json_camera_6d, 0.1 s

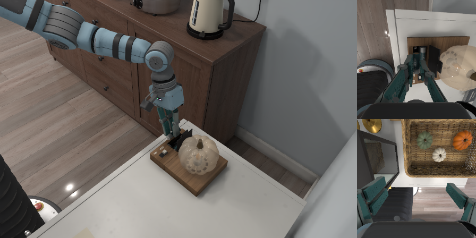R -423 327 242, -5 69 72, -67 51 -54, 120. L -17 30 844, 13 79 59, 73 33 -60, 13. Camera 699, 5 -69 -72
{"right": {"position": [-0.423, 0.327, 0.242], "rotation": [0.736, 0.513, -0.442, -0.675, 0.506, -0.537], "gripper": 0.120}, "left": {"position": [-0.017, 0.030, 0.844], "rotation": [0.674, -0.509, 0.536, 0.728, 0.331, -0.601], "gripper": 0.013}}

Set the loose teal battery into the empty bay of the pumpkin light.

{"right": {"position": [-0.423, 0.327, 0.242], "rotation": [0.736, 0.513, -0.442, -0.675, 0.506, -0.537], "gripper": 0.120}, "left": {"position": [-0.016, 0.037, 0.848], "rotation": [0.675, -0.508, 0.535, 0.726, 0.332, -0.602], "gripper": 0.007}}
